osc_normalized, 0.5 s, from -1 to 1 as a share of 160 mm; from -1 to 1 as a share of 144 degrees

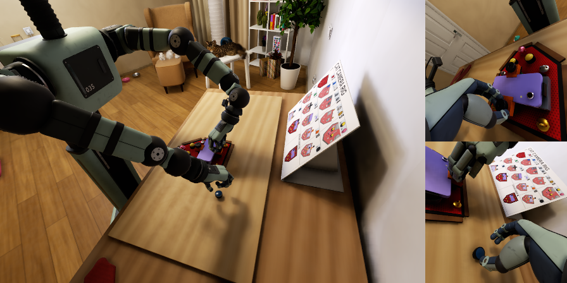R 580 -126 65, -1 0 -100, 77 64 0, 35, tips 13 16 105, 20 63 105, 5 63 105, -8 34 55. L 529 43 68, 1 1 -100, 60 80 1, 17, tips 14 -25 104, 20 -55 105, 5 -55 105, -8 -35 48. Base. Camera 743 -467 590, -32 68 -66, 94 33 -11

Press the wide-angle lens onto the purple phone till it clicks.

[0.000, -0.004, -0.001, 0.000, 0.000, 0.000, 0.14, 0.000, 0.000, 0.000, 0.000, 0.000, 0.000, 0.000, 0.000, 0.000, 0.000, 0.000, 0.000, 0.002, -0.001, 0.009, 0.000, 0.001, 0.039, 0.54, 0.007, 0.084, 0.024, 0.010, -0.054, 0.012, 0.001, -0.045, 0.011, 0.000, 0.000, -0.004, 0.000, 0.000, 0.000]
